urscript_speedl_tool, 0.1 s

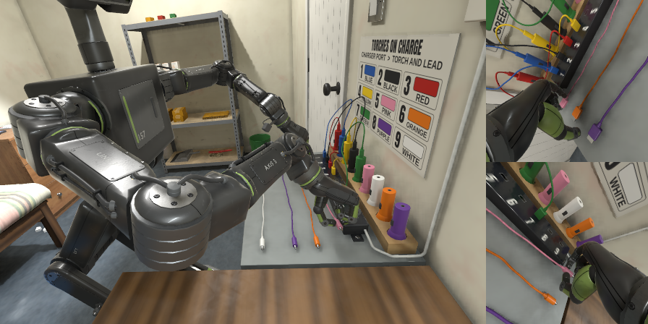R 176 406 433, 3 97 -26, 100 -3 1, 1, tips 18 34 106, 19 57 108, 7 44 66, -10 42 59, -22 41 53. L 167 419 872, 2 97 25, -91 -9 41, 48, tips 15 -3 124, 15 -90 125, 6 -43 74, -10 -40 66, -22 -39 60. Base. Camera 1241, -5 44 90, 99 11 0

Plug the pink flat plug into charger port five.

speedl(in_tool([0.048, 0.004, -0.013, 0.00, 0.00, 0.00]), a=5) # right
rq_move(255) # right
set_thumb([0.000, 0.000, 0.000]) # right
set_index([0.000, 0.000, 0.000]) # right
set_middle([0.000, 0.000, 0.000]) # right
set_ring([0.000, 0.000, 0.000]) # right
set_little([0.000, 0.000, 0.000]) # right
speedl(in_tool([-0.057, 0.016, 0.012, 0.00, 0.00, 0.00]), a=5) # left
rq_move(127) # left
set_thumb([0.000, 0.000, 0.000]) # left
set_index([0.000, 0.000, 0.000]) # left
set_middle([0.000, 0.000, 0.000]) # left
set_ring([0.000, 0.000, 0.000]) # left
set_little([0.000, 0.000, 0.000]) # left
set_base([0.000, 0.000, 0.00])
